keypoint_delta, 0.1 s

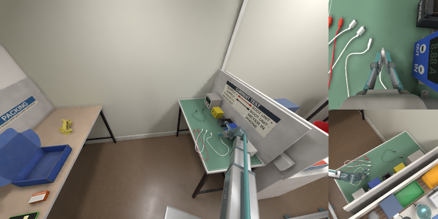R 523 828 651, -17 81 56, 96 1 28, 8. Base. Camera 877, 0 63 78, 100 0 0

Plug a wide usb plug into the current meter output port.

R485497496531494520517494508 B500500500
